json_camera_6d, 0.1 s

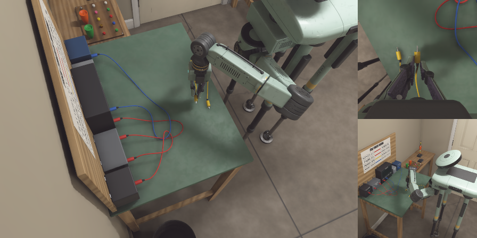R 71 -110 1208, -6 59 80, -100 -2 -6, 13. Base. Camera 1105, 6 -44 -90
{"arm": {"position": [0.071, -0.110, 1.208], "rotation": [0.019, 0.807, -0.591, -0.998, -0.018, -0.056], "gripper": 0.013}, "base": [0.000, 0.000, 0.000]}

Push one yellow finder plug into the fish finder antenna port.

{"arm": {"position": [0.034, -0.129, 1.183], "rotation": [-0.137, 0.793, -0.593, -0.987, -0.159, 0.014], "gripper": 0.000}, "base": [0.000, 0.000, 0.000]}
